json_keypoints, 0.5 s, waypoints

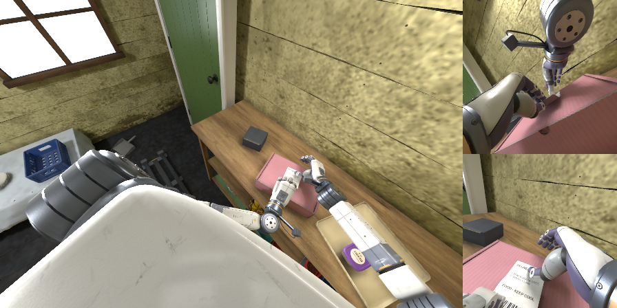R 618 -6 108, 27 56 -78, 92 9 38, 57, tips 16 11 124, 21 83 125, 4 84 125, -12 84 122, -28 86 109. L 500 -4 111, 80 2 -61, -61 -1 -80, 0, tips 15 -39 124, 21 -51 125, 5 -51 125, -12 -46 122, -27 -49 109. Base. Head 36 54. Camera 107 42 754, 47 34 -81, 58 -81 0
{"right": {"points": [585.8, -72.7, 202.1, 582.4, -9.1, 93.3, 653.7, -2.1, 122.7], "thumb": [16.5, 11.3, 124.1], "index": [21.2, 83.5, 125.5], "middle": [3.7, 83.9, 125.4], "ring": [-12.4, 84.4, 121.8], "little": [-27.8, 86.1, 109.4]}, "left": {"points": [404.7, -6.8, 183.6, 494.0, -4.3, 103.0, 506.2, -4.1, 118.9], "thumb": [14.9, -39.2, 123.6], "index": [21.3, -50.6, 125.2], "middle": [4.5, -51.1, 125.4], "ring": [-12.4, -46.1, 121.5], "little": [-27.4, -48.8, 109.1]}, "base": [0.0, 0.0, 0.000], "head": [0.620, 0.951]}

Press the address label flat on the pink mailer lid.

{"right": {"points": [586.3, -72.2, 198.0, 581.9, -9.0, 88.6, 655.4, -1.8, 119.0], "thumb": [13.7, 8.6, 124.3], "index": [21.2, 83.6, 125.5], "middle": [3.8, 84.0, 125.4], "little": [-27.7, 85.7, 109.5]}, "left": {"points": [405.4, -6.9, 183.5, 494.6, -4.6, 102.7, 506.8, -4.4, 118.6], "thumb": [15.5, -46.7, 121.4], "index": [20.5, -44.0, 122.5], "middle": [4.6, -48.8, 124.0], "ring": [-12.3, -46.0, 121.7], "little": [-27.8, -48.4, 108.9]}, "base": [0.0, -0.2, 0.000]}
